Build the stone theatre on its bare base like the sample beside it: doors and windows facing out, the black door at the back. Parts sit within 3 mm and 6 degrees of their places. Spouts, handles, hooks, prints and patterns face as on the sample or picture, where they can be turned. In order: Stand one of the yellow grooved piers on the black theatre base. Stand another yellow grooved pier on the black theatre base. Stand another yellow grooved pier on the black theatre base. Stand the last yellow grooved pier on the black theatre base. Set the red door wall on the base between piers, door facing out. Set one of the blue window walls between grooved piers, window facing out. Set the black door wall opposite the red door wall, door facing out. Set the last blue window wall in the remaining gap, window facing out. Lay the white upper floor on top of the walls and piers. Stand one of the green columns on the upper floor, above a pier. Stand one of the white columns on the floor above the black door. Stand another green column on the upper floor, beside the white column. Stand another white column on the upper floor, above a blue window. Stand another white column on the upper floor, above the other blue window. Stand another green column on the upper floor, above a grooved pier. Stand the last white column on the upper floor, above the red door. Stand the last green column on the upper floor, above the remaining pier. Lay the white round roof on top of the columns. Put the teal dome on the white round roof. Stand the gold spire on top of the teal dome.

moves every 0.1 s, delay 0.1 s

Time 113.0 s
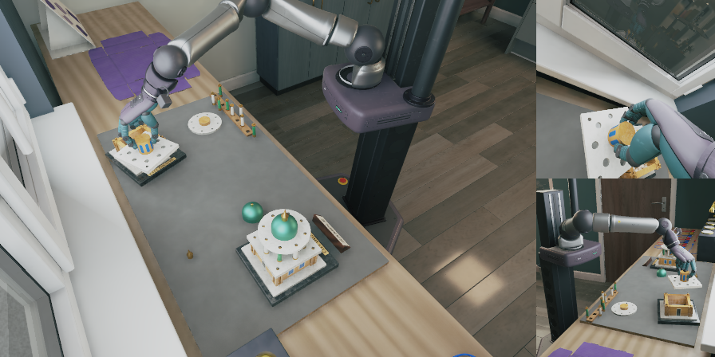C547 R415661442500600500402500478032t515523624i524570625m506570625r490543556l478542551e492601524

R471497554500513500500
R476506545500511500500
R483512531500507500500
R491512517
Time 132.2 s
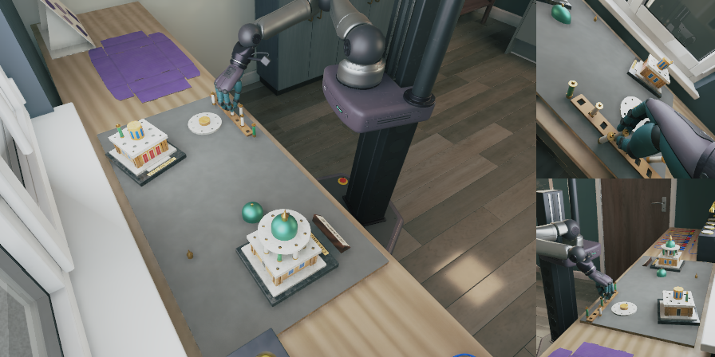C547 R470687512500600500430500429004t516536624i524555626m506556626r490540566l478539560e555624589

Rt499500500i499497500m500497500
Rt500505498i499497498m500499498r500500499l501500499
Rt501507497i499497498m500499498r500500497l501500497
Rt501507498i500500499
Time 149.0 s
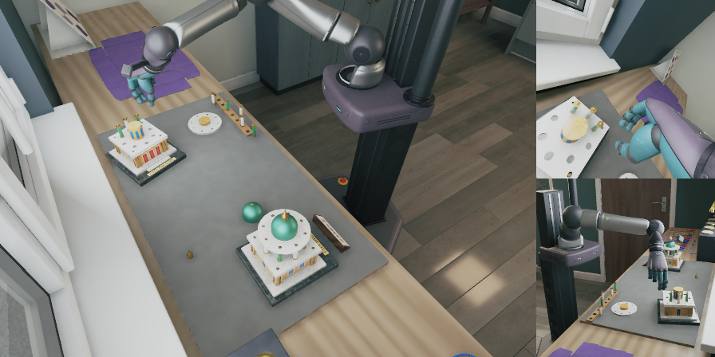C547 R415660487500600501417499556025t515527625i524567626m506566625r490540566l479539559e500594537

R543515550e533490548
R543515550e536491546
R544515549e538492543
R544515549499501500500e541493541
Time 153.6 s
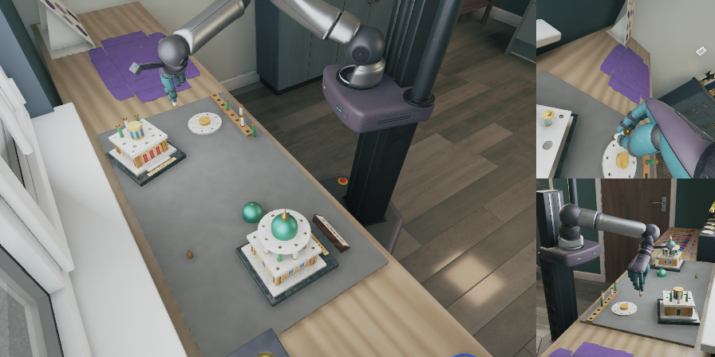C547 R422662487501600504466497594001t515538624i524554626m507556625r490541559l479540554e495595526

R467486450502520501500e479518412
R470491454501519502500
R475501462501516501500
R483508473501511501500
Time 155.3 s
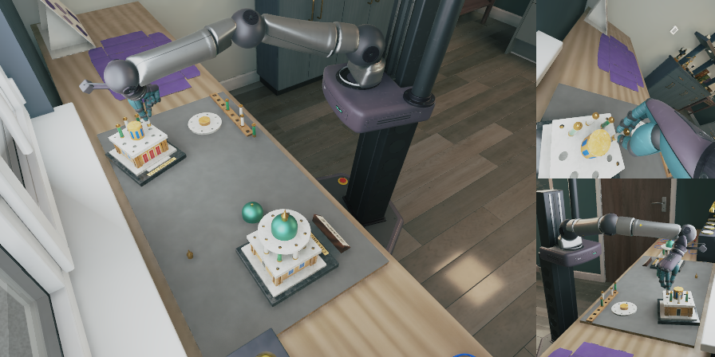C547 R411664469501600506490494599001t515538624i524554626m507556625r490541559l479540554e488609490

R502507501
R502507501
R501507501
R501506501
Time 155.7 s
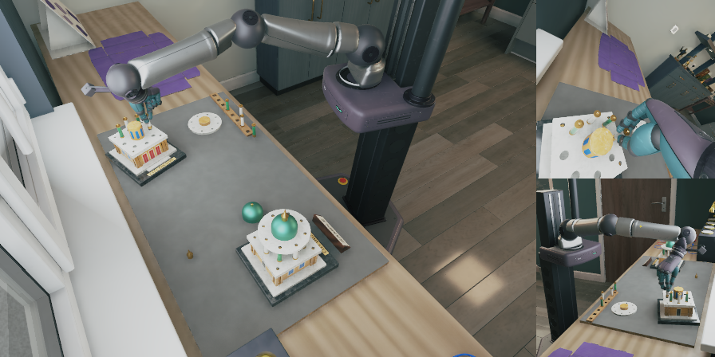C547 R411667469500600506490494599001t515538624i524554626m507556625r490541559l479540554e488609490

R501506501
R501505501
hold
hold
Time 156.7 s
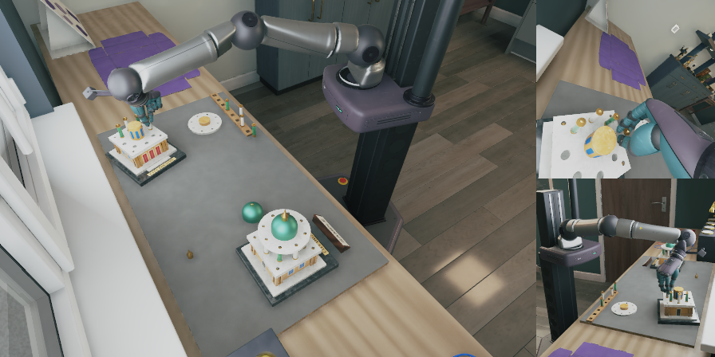C547 R411669469500600506490494599001t515538624i524554626m507556625r490541559l479540554e488610490

Rt500499500i500501500m500501500r500499500
R501500501500499500500t500497500i500503500m500503500r500499500
Rt500495500i500505500m500505500
R501497501t500489500i500515500m500512500r500500502l500500502
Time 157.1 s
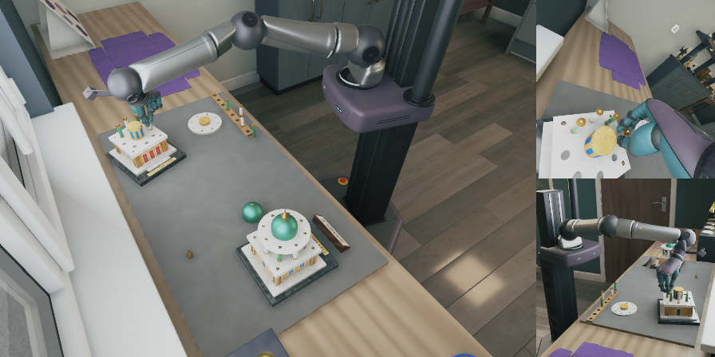C547 R411669469500600506490494599006t515536625i524556626m507558625r490540559l479540554e488610490

R501484501t500492500i499511499m500508500r500500504l500499504
R504471502499501501500i499506499m500504500r500500504
R515467509499499501500r500501503l501499503
R529473518499497500500r500500502l500500502
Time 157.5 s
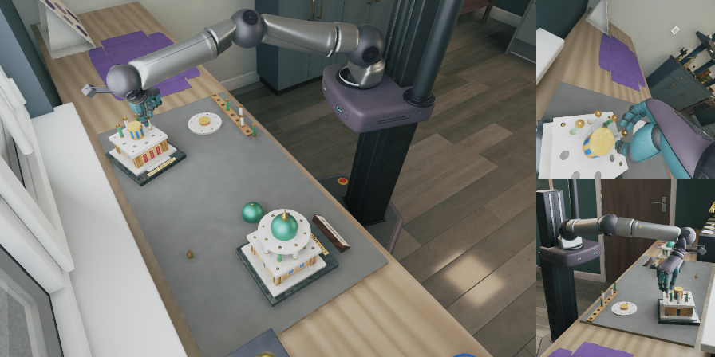C547 R411663469500600506490494599025t515527625i523567625m507567625r490540563l479539557e489605493

R543487528499494500500r500500502l500500502e517448557
R553500534498493499500
R559510537498492499500
R561515538498492499500
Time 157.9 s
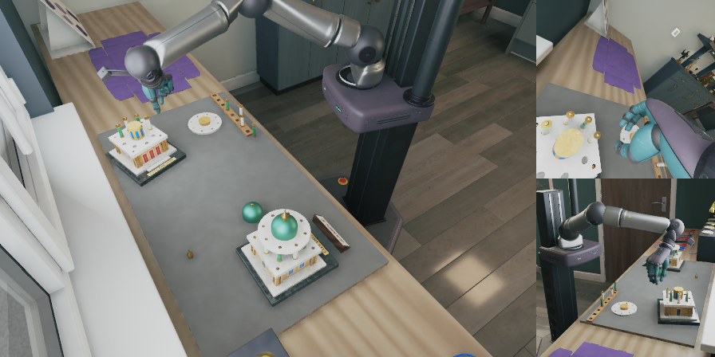C547 R425659478499600504483496598025t515527625i523567625m507567625r490540565l478539559e495588513

R560515537499492499500e529470552
R560515537499492499500e530475548
R559515536499491499500e532477544
R559515536498491499500e535477540
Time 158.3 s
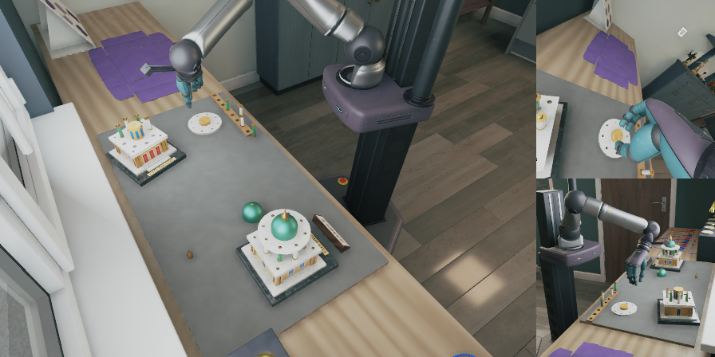C547 R444665490499600503474497596025t515527625i523567625m507567625r490540566l478539560e506578530

R559515535498491499500e537479537
R558516535498492499500e537481534
R557518534499492499500e536484530
R553521532499492499500e532488526
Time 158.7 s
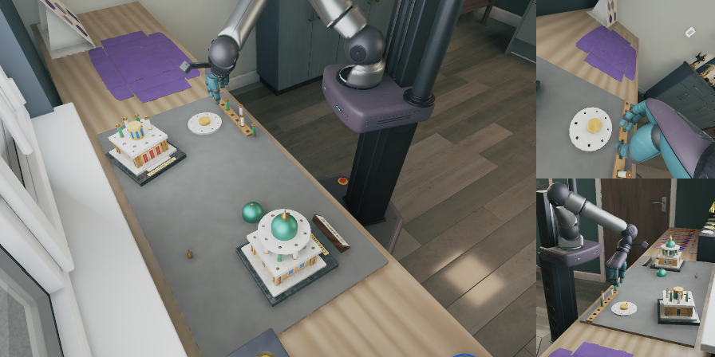C547 R464670502499600500464499593025t515527625i523567625m507567625r490540566l478539560e518571542

R542523526499494499500e521495520
R530523518499496499500e510502514
R517517510
R508509504500499500500
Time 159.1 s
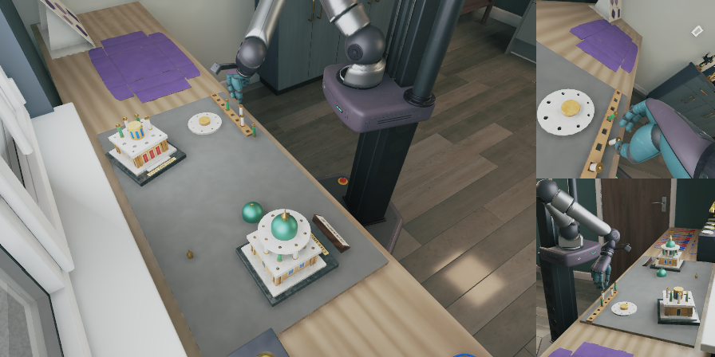C547 R477678510500600499458501591025t515527625i523567625m507567625r490540566l478539560e523571547

hold
hold
hold
R500509499t500506500i500496500m500495500
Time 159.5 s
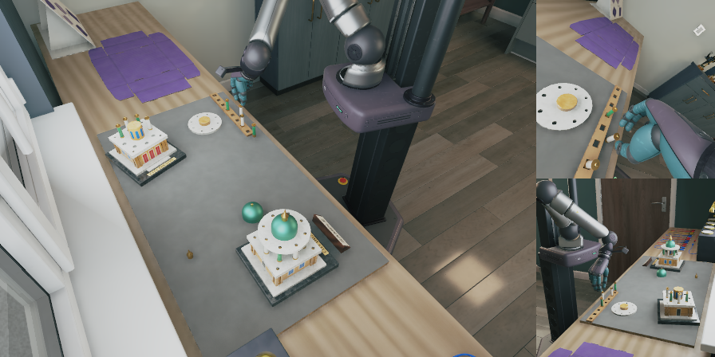C547 R478679511499600499457500590025t515527625i523567625m507567625r490540566l478539560e523571548

R500518498
R501522498t500505500i500495500m500495500
R501519499t500505500i500495500m500495500
R501512500t500505500i500495500m500495500
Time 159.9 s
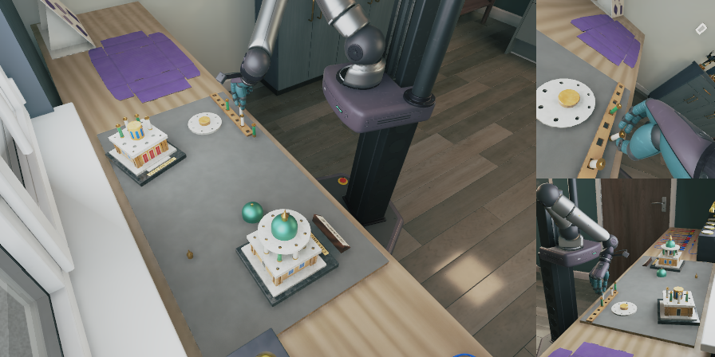C547 R478685511500600499457500590012t515534625i523561625m507560625r490540566l478539560e519575547

Rt500505500i500495500m500495500
Rt500505500i500495500m500495500
Rt500505500i500495500m500494500
Rt500503499i500499499m500499499
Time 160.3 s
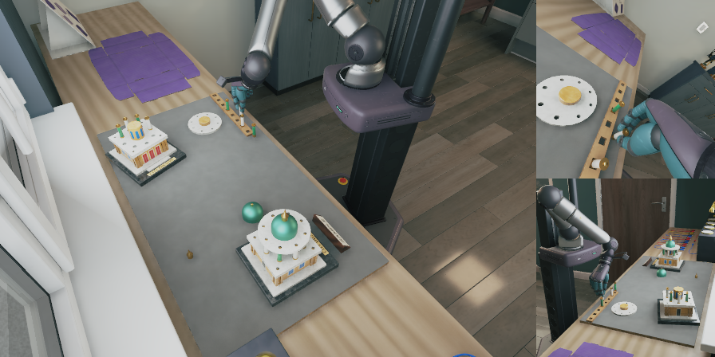C547 R478687511499600499457500590003t515537625i524556626m507555626r490540566l478539560e518576547

Rt501507497i499498498m499498498r500500499l500500498
Ri499498499m499499498r500500497
Rt500505498m500498499l501500497
Rr500500497
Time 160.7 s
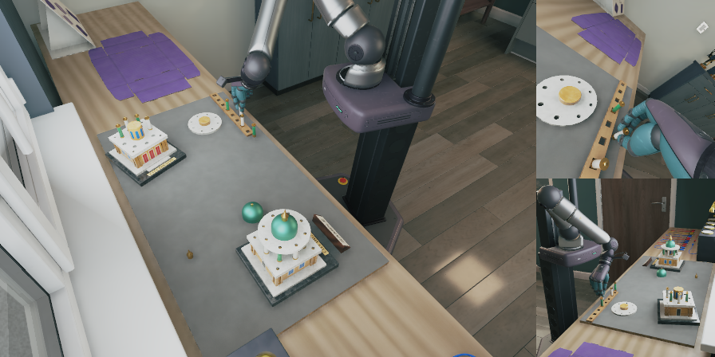C547 R478687511500600499457500590002t515539624i524557626m506555625r491540563l479539557e518576547

Ri499496499l501501498
Rr499501498l500501498
hold
R501494500r500501498
R501485500l500500499e510492502
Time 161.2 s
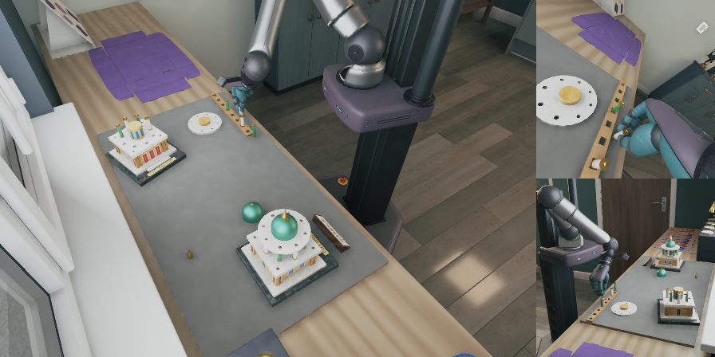C547 R478687511500600499457500590002t515539624i523557626m506555625r490541561l479540555e518576547

R501471500t500505498e520482502
R501456500i500496498e531473500
R500444500e540466498
R498436498500499500500e545465495
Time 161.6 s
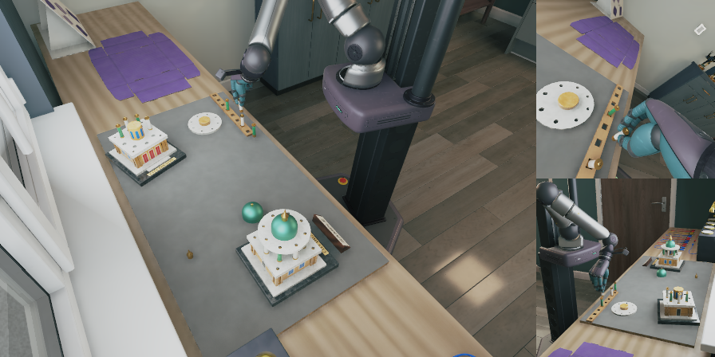C547 R478677511499600499457500590002t515538624i524556625m506555625r490541559l478540554e527568547

R492435494500496500500e541470493
R484437487500493500500e531477492
R472446479500489500500e513488492
R461459472500485501500e493499492
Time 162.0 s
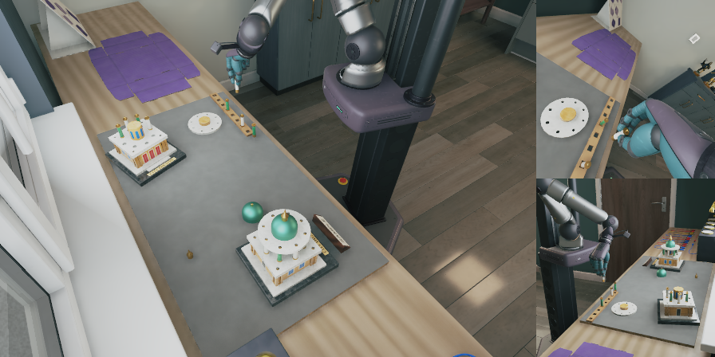C547 R474655508499600500453500588002t515539624i524556625m506555625r490541559l478540554e538559545

R452474466500482501500e476509493
R447486462500480502500e465516492
R445494461499479502500e460520491
R444498461500479502500t501505499i499497499e460522489
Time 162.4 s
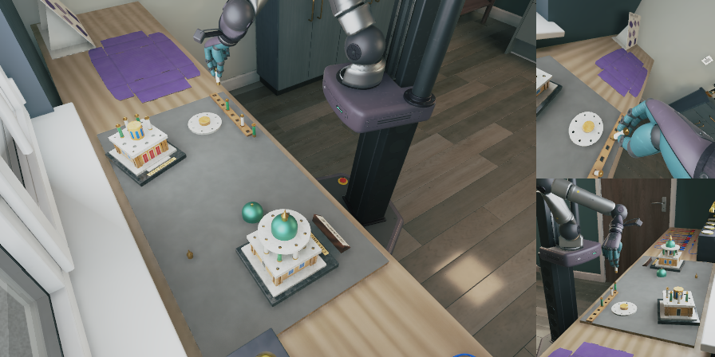C547 R458647497499600499436500577002t515539624i524556625m506555625r490541559l478540554e528563542

R444499461500479502500e460524487
R444500460500479503500e461526485
R445500460500479503500e463526484
R445501460500479503500e464527482
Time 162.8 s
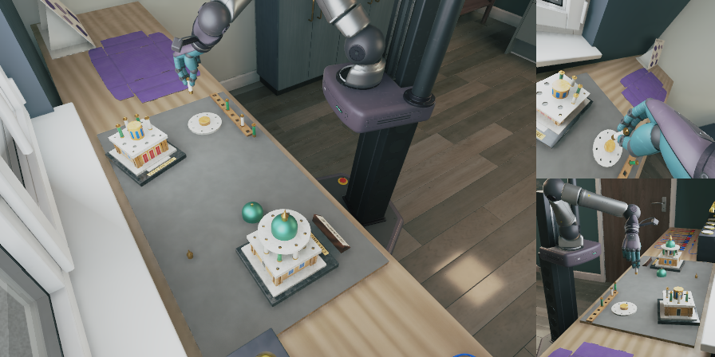C547 R439646483497600499419499559002t515538624i524556625m506555625r490541559l478540554e515572537

R444500461500479503500e465528479
R444500461500479503500e466530477
R444501460500479503500e467532474
R444504460500479503500e468534472
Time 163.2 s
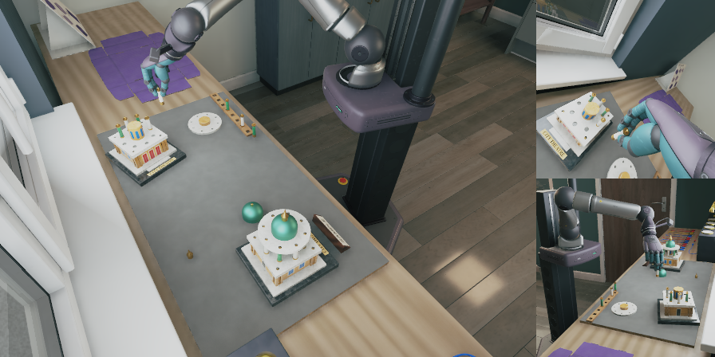C547 R420646469496600498407497537002t515538624i524556625m506555625r490541559l478540554e503581529

R446512462500480503500e469537470
R450523465500481503500e470541469
R460533472500485502500e476540474
R473540481500489502500e481535481
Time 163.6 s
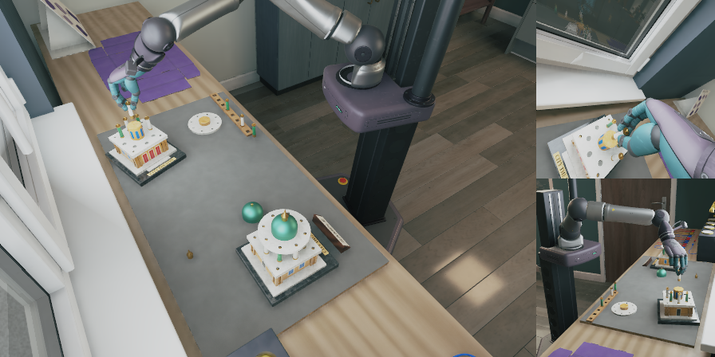C547 R402651457494600497401495515002t515538624i524556625m506555625r490541559l478540554e494594519

R486537490e488525490
R494528497e493516496
R499516499e496509498
R501508500
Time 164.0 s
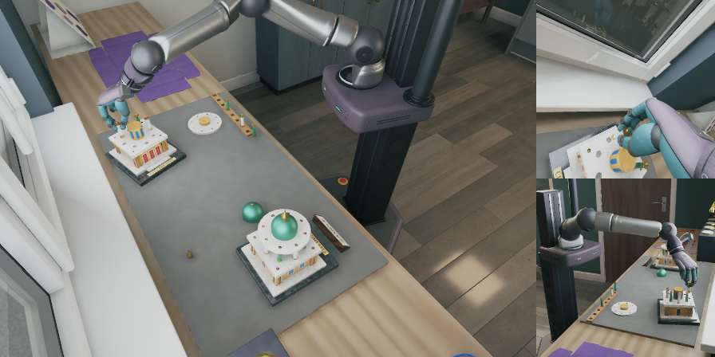C547 R396663453493600497401494508002t515538624i524556625m506555625r490541559l478540554e491600517

hold
Rt502505499
hold
hold
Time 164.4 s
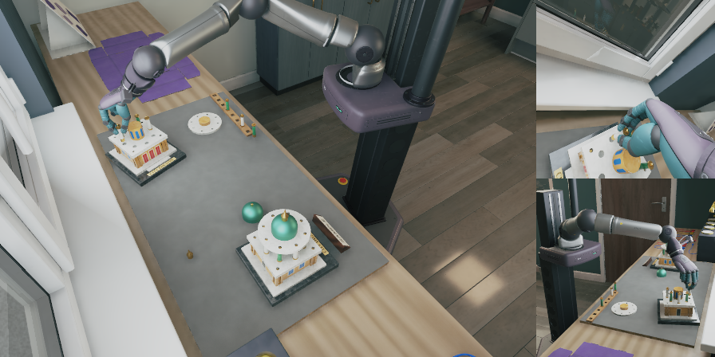C547 R397664453493600497401493508002t515538624i524556625m506555625r490541559l478540554e491601517

hold
hold
Rt501504499m500499500
hold
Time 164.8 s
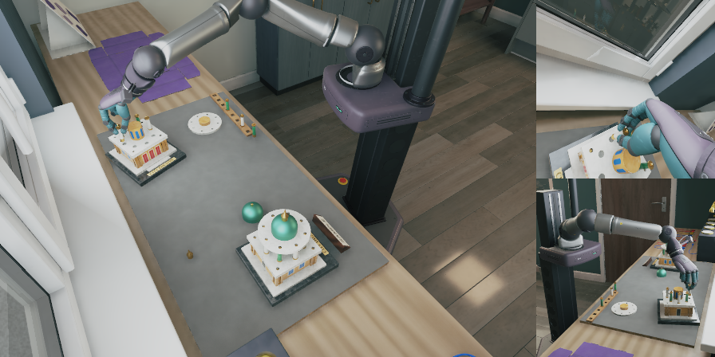C547 R397664453493600497401493508002t516538625i524556625m506555625r490541559l478540554e491601517

Ri499497499r500500501
Rm500499499l500500501
hold
hold
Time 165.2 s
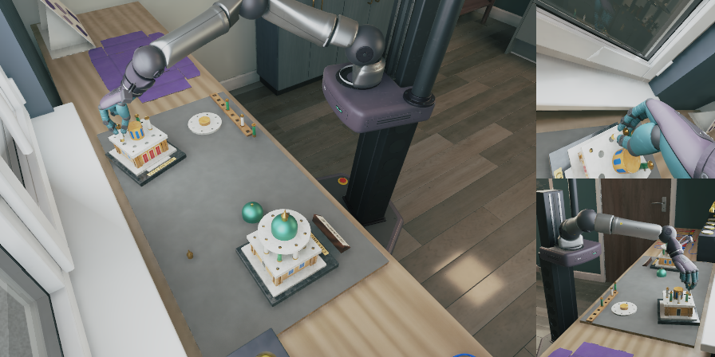C547 R397664453493600497401493508002t516538625i524556625m506555625r490541560l478540555e491601517

R501500500501500499500
R501502500503500498500
R500505500505500496500
R500506500505500496500
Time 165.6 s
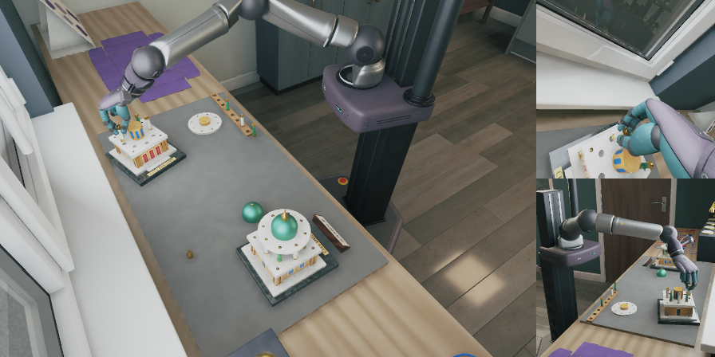C547 R397665453495600500400495508002t516538625i524556625m506555625r490541560l478540555e490601515

R500507500504500497500
R501507500
R501507501
R501506500
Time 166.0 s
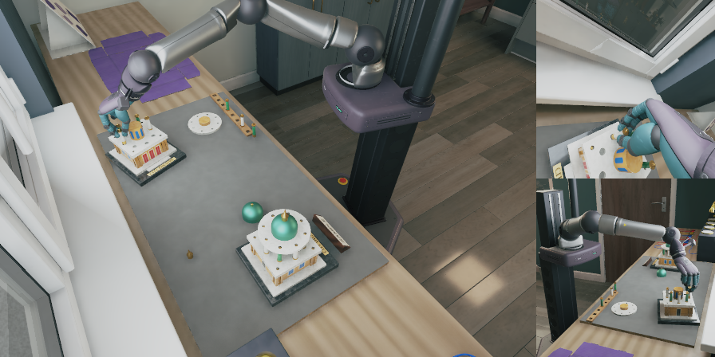C547 R396667453498600503400498508002t516538625i524556625m506555625r490541560l478540555e489603513

R501505500
R501505501
Rt500505498
R501499501t500506498r500500499l501500499
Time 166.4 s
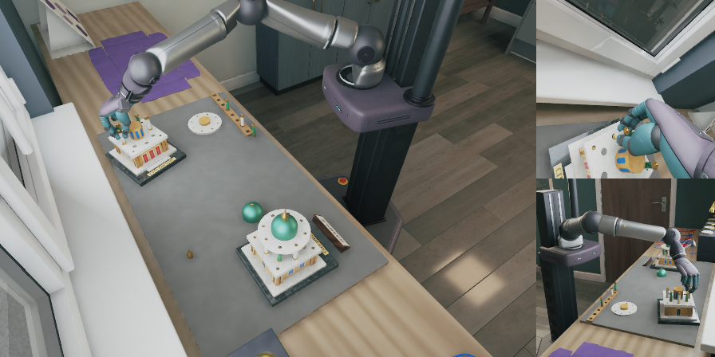C547 R396668452498600503400497508002t516538624i524556625m506555625r490541560l478540555e489603512

R501498501
hold
Ri499496499
hold
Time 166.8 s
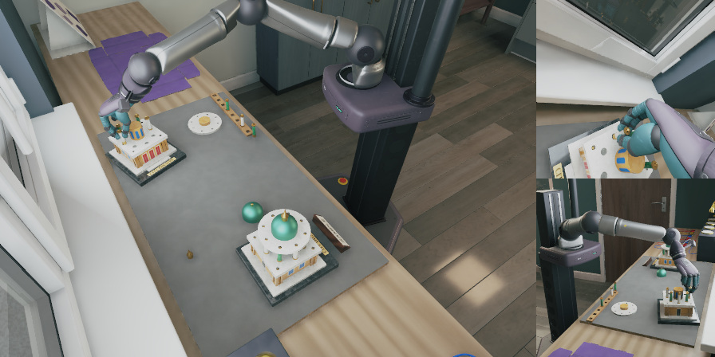C547 R396668453498600503400498508002t516539624i524557625m506555625r490541559l479540554e489603512

hold
R502493501
R502488501
R502488501
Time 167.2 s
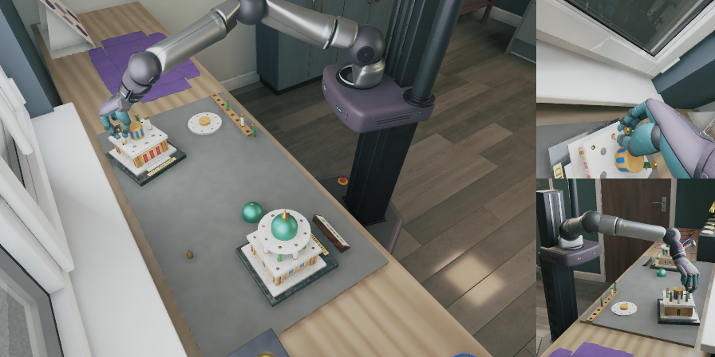C547 R397666453498600503400498508002t516539624i524556625m506555625r490541559l479540554e490602513

hold
hold
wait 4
R501500501498500501500
R501502501495500502500
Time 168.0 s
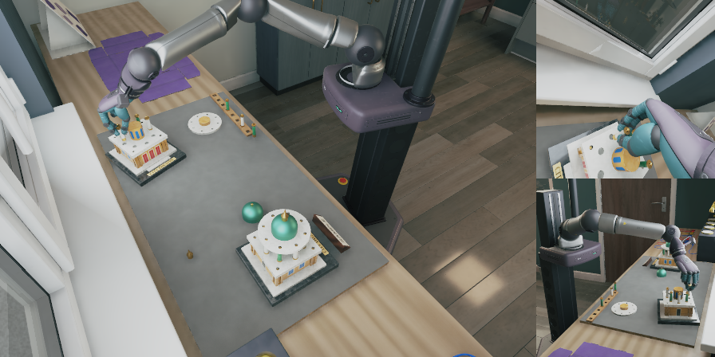C547 R397665453498600503400498508002t516539624i524556625m506555625r490541559l479540554e490601513

R501504501493500503500
R501506501494500503500t499505499
R501507501
R501507500
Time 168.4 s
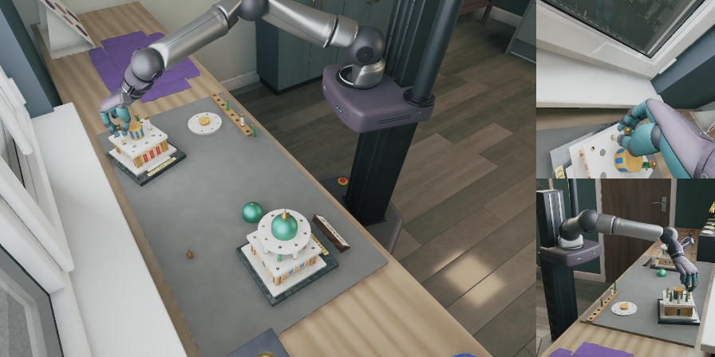C547 R397666452495600496400495508002t515538625i524556625m506555625r490541559l479540554e490602516

R501507501
R501506501
R501504501
hold
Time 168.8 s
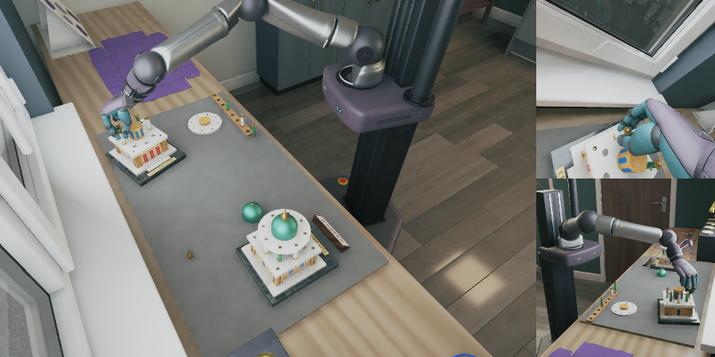C547 R397669453494600496400495508002t515539625i524556625m506555625r490541559l479540554e490602517

hold
hold
R501499500500499500500t501504499i499497499
Rt500501500i500499500m500499500
Rt500499500i500501500m500501500
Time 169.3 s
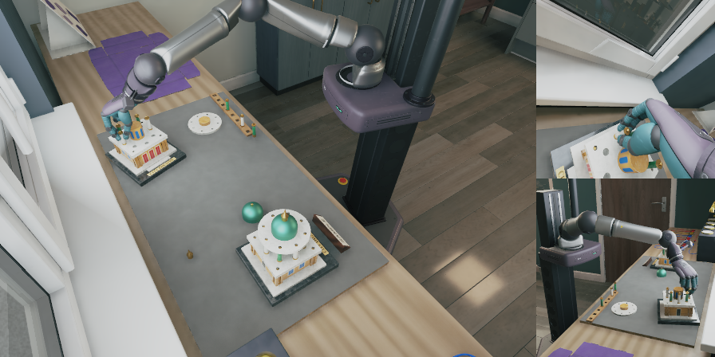C547 R397669452495600496400495507003t515538625i524556625m506555625r490541559l479540554e490602517

R501499501500499500500t500497500i500503500m500504500
Rt500495500i500505500m500506500
R501498501t500489500i500511500m500511500r500500502l500500502
R501492500t500491500i500507500m500508500r500499505
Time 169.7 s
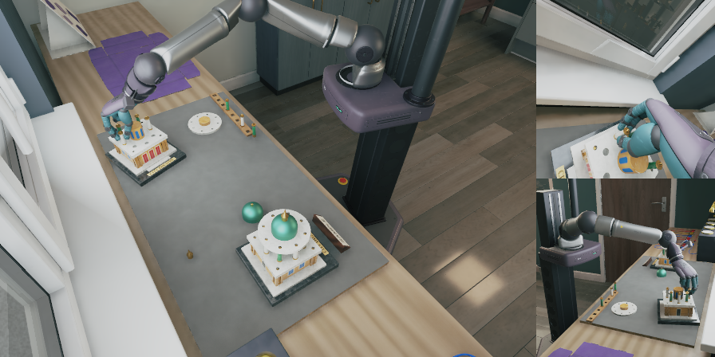C547 R397669453495600496400495507011t515534625i524561625m506560625r490541560l479540554e490602517

R501484500500501500500t500495499m500504500
R501478500r500499503l500500502e502494499
R503475502r500500502e503493502
R512475512500498500500l500500502e508487517
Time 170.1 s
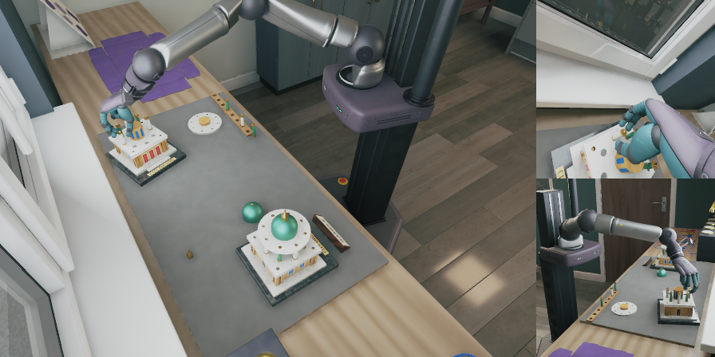C547 R397664452495600496400495507024t515527624i524566625m507566625r491540565l479540557e491600517

R524477523500495500500e515480533
R536484535501493499500e522477547
R544492542501491499500l500499501e528478555
R548501546501490499500e532481557
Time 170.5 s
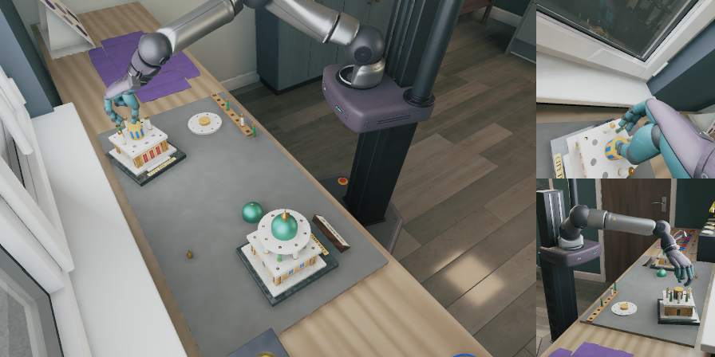C547 R405658460495600496400495502024t515527624i524566625m507566625r491540566l478540558e497593531

R549505546501489499500e536484557
R549507547501489499500e539487554
R549506546501489499500e541490551
R550507547501490498500e544493549
